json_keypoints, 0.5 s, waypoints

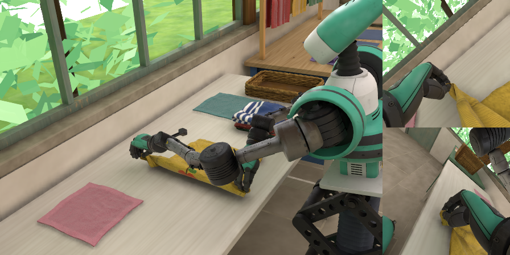R 298 166 48, 1 17 -99, 7 98 17, 0, tips 15 46 121, 20 58 125, 3 55 125, -13 51 122, -27 54 109. L 744 162 55, 42 -12 -90, -87 22 -44, 0, tips 16 -45 122, 19 -59 126, 3 -54 124, -13 -50 122, -27 -52 110. Base. Camera -233 1239 880, 51 -74 -45, -84 -54 -7
{"right": {"points": [297.3, 146.5, 166.5, 297.7, 156.5, 46.6, 299.0, 176.2, 49.9], "thumb": [14.5, 46.3, 120.9], "index": [20.3, 58.4, 125.4], "middle": [3.5, 54.9, 124.5], "ring": [-12.8, 51.0, 121.5], "little": [-27.4, 53.7, 109.4]}, "left": {"points": [693.7, 176.7, 162.5, 735.1, 164.1, 50.2, 752.6, 159.6, 58.9], "thumb": [15.6, -45.3, 121.8], "index": [18.6, -59.1, 126.0], "middle": [3.4, -53.7, 124.2], "ring": [-12.7, -50.1, 121.6], "little": [-27.5, -52.1, 109.6]}, "base": [0.0, 0.0, 0.000]}

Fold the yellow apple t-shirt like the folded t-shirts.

{"right": {"points": [296.8, 161.4, 150.5, 297.2, 171.7, 30.5, 298.6, 191.3, 33.9], "thumb": [17.9, 65.0, 111.1], "index": [19.8, 41.8, 118.8], "middle": [4.2, 48.1, 121.3], "little": [-27.5, 52.7, 109.4]}, "left": {"points": [694.9, 189.6, 149.0, 735.9, 178.5, 36.3, 753.5, 174.3, 44.9], "thumb": [19.1, -67.0, 111.0], "index": [19.5, -39.5, 118.0], "middle": [4.4, -48.1, 121.3], "ring": [-12.7, -50.6, 121.6], "little": [-27.4, -52.9, 109.6]}, "base": [0.1, -0.2, 0.000]}
